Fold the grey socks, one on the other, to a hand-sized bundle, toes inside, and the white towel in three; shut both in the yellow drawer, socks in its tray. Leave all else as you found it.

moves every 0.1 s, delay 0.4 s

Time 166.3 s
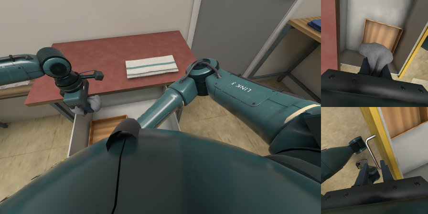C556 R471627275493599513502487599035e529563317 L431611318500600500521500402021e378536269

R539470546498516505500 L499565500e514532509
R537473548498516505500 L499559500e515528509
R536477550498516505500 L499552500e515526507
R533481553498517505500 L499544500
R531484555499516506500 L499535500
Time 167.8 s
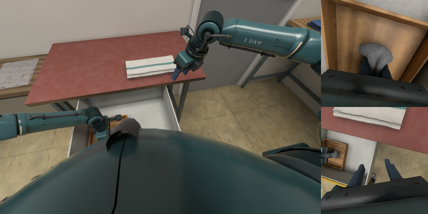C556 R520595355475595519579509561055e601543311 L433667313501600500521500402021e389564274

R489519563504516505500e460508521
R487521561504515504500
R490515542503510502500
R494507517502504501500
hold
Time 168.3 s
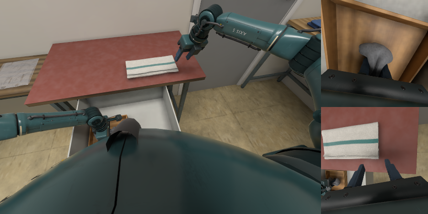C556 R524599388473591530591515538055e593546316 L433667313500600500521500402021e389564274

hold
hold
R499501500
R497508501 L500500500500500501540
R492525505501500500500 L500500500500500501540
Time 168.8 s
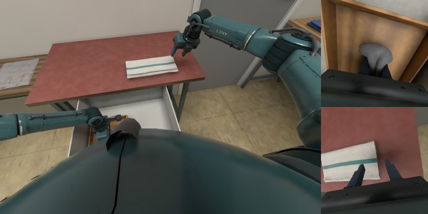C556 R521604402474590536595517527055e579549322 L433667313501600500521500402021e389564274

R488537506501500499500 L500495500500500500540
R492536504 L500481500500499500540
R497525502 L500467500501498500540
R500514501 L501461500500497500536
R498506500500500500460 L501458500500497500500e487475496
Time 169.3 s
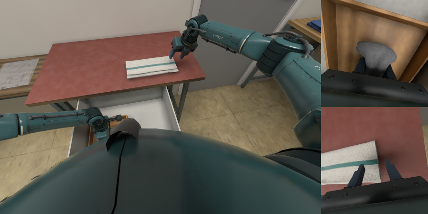C556 R519611403474589537595516527055e577551322 L433667313500600500521500402040e389564274

R496504499500500501460 L500452501500497500500
R492503498500499502460 L500445500499497500500
R492503498499499503460 L500443500499497500500
R493502499499499503500 L498443498500497500500
R494503499499499503500 L493447495500497500500e487474485
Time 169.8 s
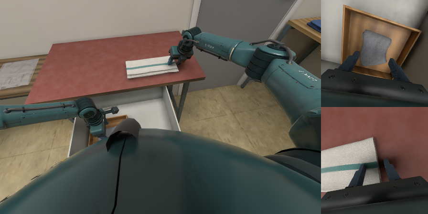C556 R517620404475589537595515527046e572556322 L433648313500600501525501403085e384555273

R495504499499498503500 L485452491499497500500e485476479
R494504499499498503500 L475459486499497500500e481479469
R493504498499498503500 L466464481499497500500e480484459
R494504498 L460469477500497500500e481488452
L458471475500497500500
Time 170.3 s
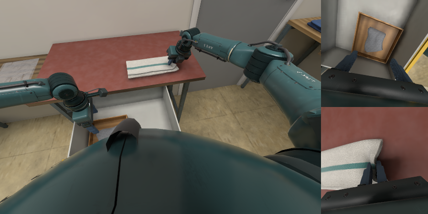C556 R513619404469588536593521529012e571557322 L431620312500600501531501405090e377541267

L457470475499497500500
L463475479499497500500
L479487488
hold
L500500501
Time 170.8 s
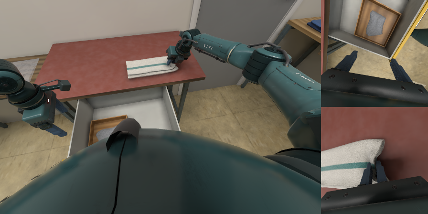C556 R512620403465587535592525531012e570558322 L412602300500600501536501407090e367534244

hold
R497496497500497500500
R492478493500491500500
R487460489499486500500
R486451487500485500500
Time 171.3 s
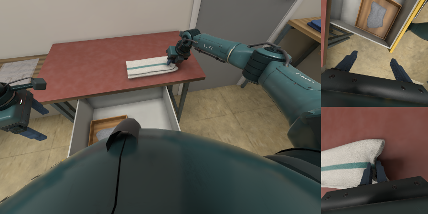C556 R512620403465587535592525531012e570558322 L404597296500600501538501407090e365533232

R485449486500484500500
R484449485500484500500
R481448484500484500500
R478446480500484500500
R477445478500484500500
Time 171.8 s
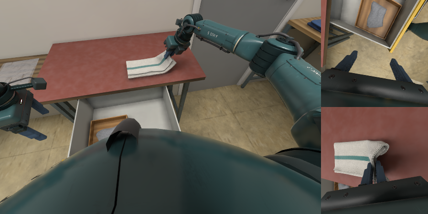C556 R507604399459587528585524547010e573552323 L404597296499600500538501407090e365533232

R476443477500484500500
R476447475500484500500
R477454471500484500500
R480463465500484500500
R484475458500484500500
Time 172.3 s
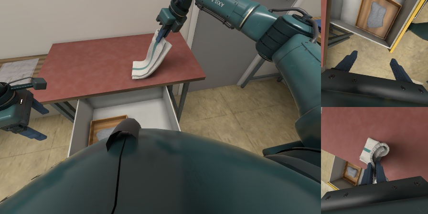C556 R496576389453587516568524569010e571541325 L404597296499600500538501407090e365533232

R487487451500484500500
R490499444499484500500
R493508440499484500500
R496516439499484500500
R499524442500484500500
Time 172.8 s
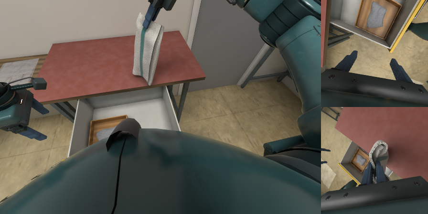C556 R486556371451587502546524585010e568532325 L404597296499600500538501407090e365533232

R502532447499485500500e516517495
R505540452499485500500e516518494
R507545455499484500500e515523493
R508548457500484500500
R509548458500484500500
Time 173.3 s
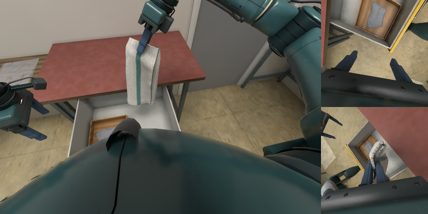C556 R483563341452587489521523595009e576537324 L404597296500600500538501407090e365533232

R509543461500484500500
R508536466500484500500
R506530470500484500500
R506528472500485500500
R505523476500487500500
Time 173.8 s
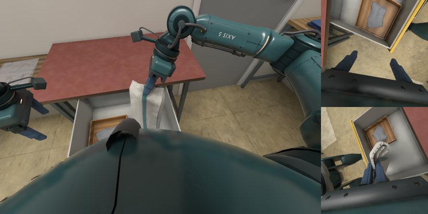C556 R487586318457587476494524597009e583548320 L404596296500600500538501407090e365533232

R503513487500492500500
hold
hold
hold
hold
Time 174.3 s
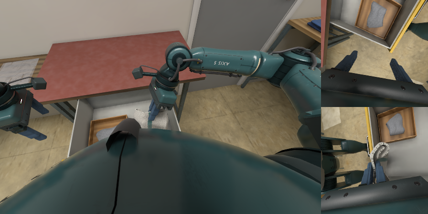C556 R490600303465587466469523592009e585557317 L404596296499600500538501407090e365533232

hold
R500500501
hold
hold
hold
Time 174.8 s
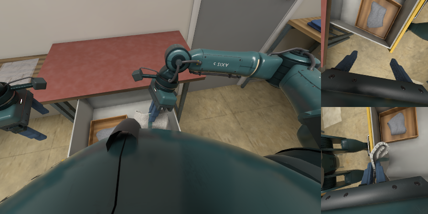C556 R490600303465587466469524592009e584557317 L404596296499600500538501407090e365533232

hold
hold
hold
hold
hold
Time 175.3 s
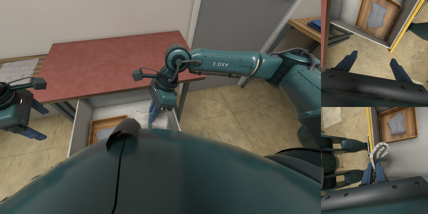C556 R490601303465587466469524592009e584557317 L404596296499600500538501407090e365533232

hold
hold
hold
hold
hold
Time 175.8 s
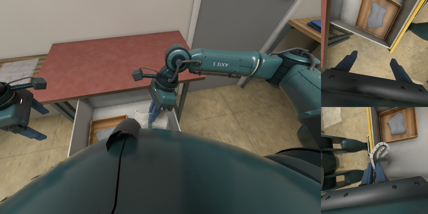C556 R490601303465587466469524592009e584557317 L404596296499600500538501407090e365533232

hold
hold
hold
hold
hold
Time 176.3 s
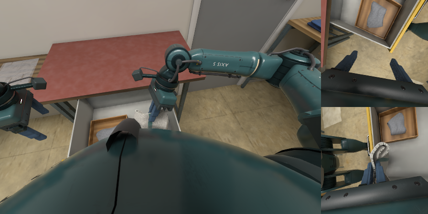C556 R490601303465587466469524592009e584557317 L404596296499600500538501407090e365533232

hold
hold
hold
R497512509501500501500
R495525519502501501500
R493530530502501501500
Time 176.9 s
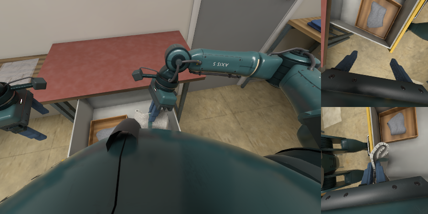C556 R490601303465587466469524592009e584557317 L404596296499600500538501407090e365533232

R492528536503501501500
R492532535503501501500
R494537529504502500500
R495541525505502501500
R495543523506503501500
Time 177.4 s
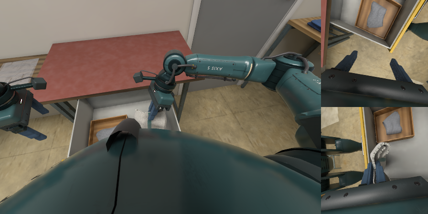C556 R489609310464587468469522593009e583561317 L404596296499600500538501407090e365533232

R494542528511505501500
R493539533516507502500
R493536536519509503500
R493536537519509503500
R492536537519509502500
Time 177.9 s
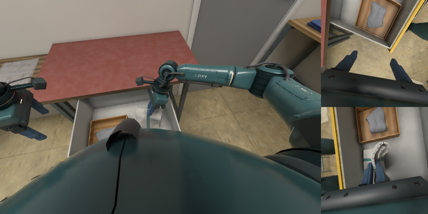C556 R485628325462589474472515595009e577568316 L404596296499600500538501407090e365533232

R492536536519509502500
R494533532520509503500
R495529527520509503500
R495526522519509503500
R495523519518508503527
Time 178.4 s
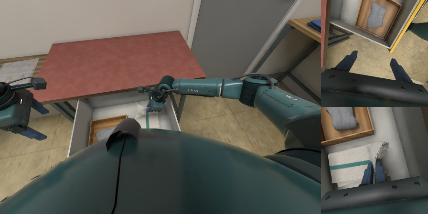C556 R481648343457590507485485598008e572575314 L404596296499600500538501407090e365533232

R498514512512506502500
hold
hold
R500502499
R500503499500500500500
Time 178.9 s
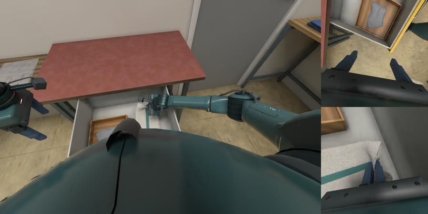C556 R478663357457580541500454589013e564587307 L404596296499600500538501407090e365533232

R501500497499500499500
R508487490496498495500e511487510
R515472481492497491500
R517462474490496489500
R513460468488496489500
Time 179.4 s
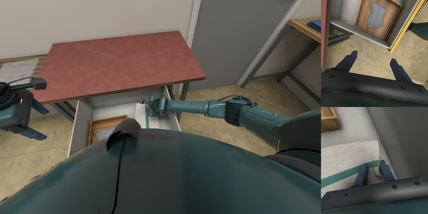C556 R478664358457578546502450586034e564589305 L404596296499600500538501407090e365533232

R505460462488496489500
R498460456488497488500
R494460451488497488500
R493459451488497488500
R494459451488498488500
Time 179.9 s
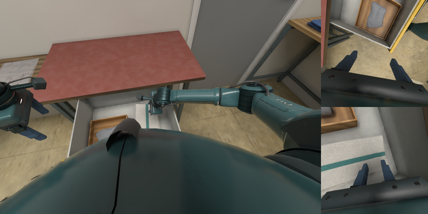C556 R485648346468589532491464593035e572579311 L404596296499600500538501407090e365533232

R494459451488498488500
R494459451488499488500
R494462454489499489500
R496475470493500492500
R499490488
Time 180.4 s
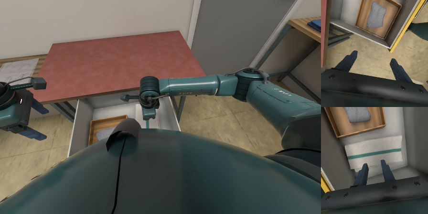C556 R482628322487598512481486597035e566572317 L404596296499600500538501407090e365533232

R501498498499500499500
hold
R498500496500500500465
R491502479501500500500
R484504460502500500500
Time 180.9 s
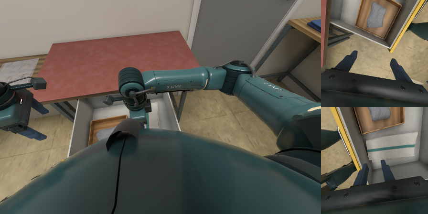C556 R480615307500600500479500598035e554567320 L404596296499600500538501407090e365533232

R480505450502500500500
R480505450502500500500
R483509457503500501500
R487515466503500501500
R492524480503500501500
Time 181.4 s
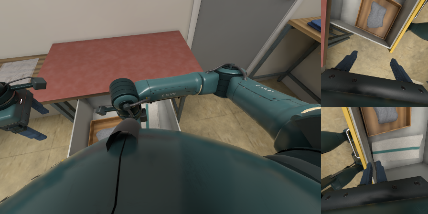C556 R476616296499600502479498598008e549569319 L404596296499600500538501407090e365533232

R497530492503500501500
R499534499504500501500
R500534502504500501500
R499528505504500501500
R498522510505500501500
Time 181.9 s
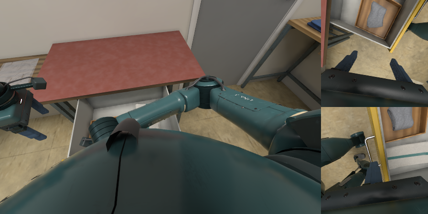C556 R469624279498600507479493598000e535575313 L404596296499600500538501407090e365533232

R496512518506500501500
R495504524507500502500
R493500534509500502500
R491500541511500502500
R490500546513500503500
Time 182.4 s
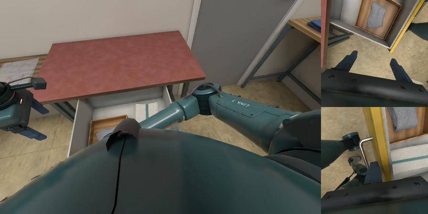C556 R468639282497599515479485597000e535580311 L404596296499600500538501407090e365533232

R490499548514500503500
R489499550514500503500
R489499551514500503500
R489498550514500504500
R489498549514501504500
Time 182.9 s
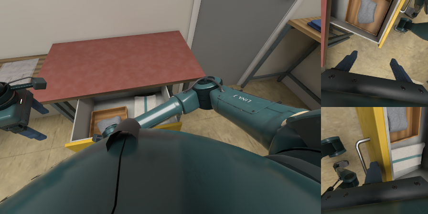C556 R464639300493594532480467592000e536576313 L404596296499600500538501407090e365533232

R489498549514500503500e493489503
R490498547514500503500e489484504
R491498544513500503500e486481505
R492499539510500502500e487485503
R493499532506500501500
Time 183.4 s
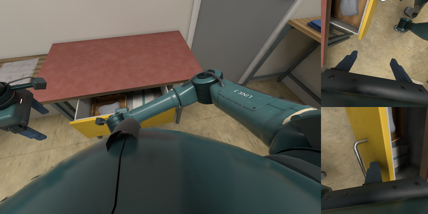C556 R459640325488583554483445582000e535571316 L404596296499600500538501407090e365533232

R495499526503501501500
R496500521502500501500
R496500519502500501500
R497500515
R498500512
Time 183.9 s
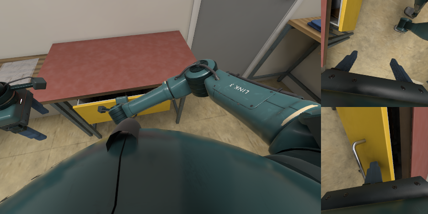C556 R455639345485573567484431571000e529564317 L404596296499600500538501407090e365533232

R499500507
hold
hold
hold
R500500501
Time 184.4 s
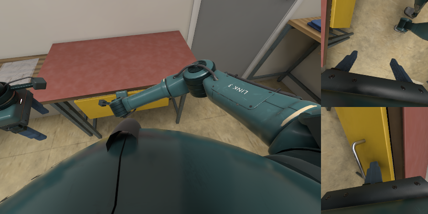C556 R453639353485571568485430570000e528564317 L404596296499600500538501407090e365533232

R500500502
R499500504
R499500504
R499500504
R499500504
R499500505
R499500504
R499500504
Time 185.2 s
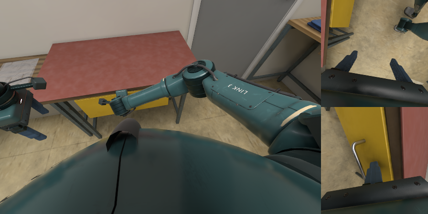C556 R453639355485571568485430570000e527564316 L404596296499600500538501407090e365533232

R499500504
R499500504
R500500500
hold
hold
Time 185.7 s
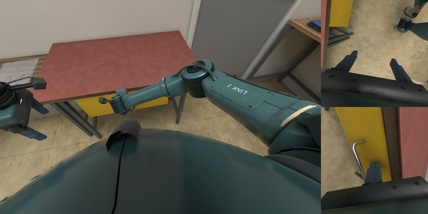C556 R452639356485571568485430570000e527564316 L404596296499600500538501407090e365533232

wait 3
R501496495
R503491487500500500540
R505481473
R507474461
R509469456
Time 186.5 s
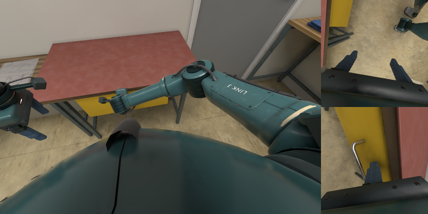C556 R452639357485571569485430570000e527564316 L404596296499600500538501407090e365533232

R509469455500500499500
R509471458
R508475463
R505485478
R501494491
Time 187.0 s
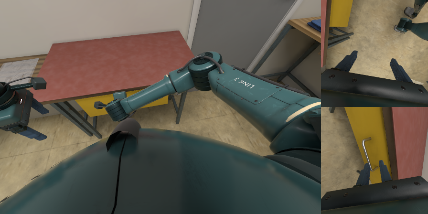C556 R455629342484571569485430570030e531559319 L404596296500600500538501407090e365533232

hold
hold
hold
hold
hold
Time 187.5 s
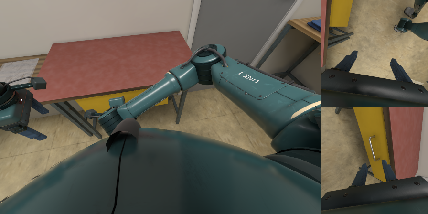C556 R458618327485571569485430569040e531556321 L404596296499600500538501407090e365533232

hold
hold
hold
hold
hold
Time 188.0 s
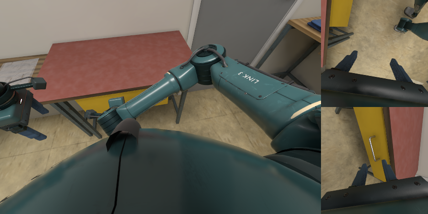C556 R458618327485571569485430570040e531556321 L404596296499600500538501407090e365533232

hold
hold
hold
hold
hold
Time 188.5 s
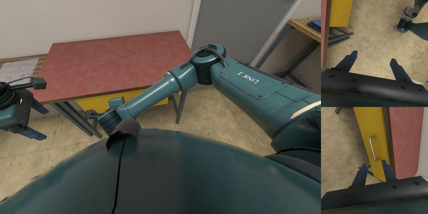C556 R458618327485571569485430570040e531556321 L404596296499600500538501407090e365533232

done
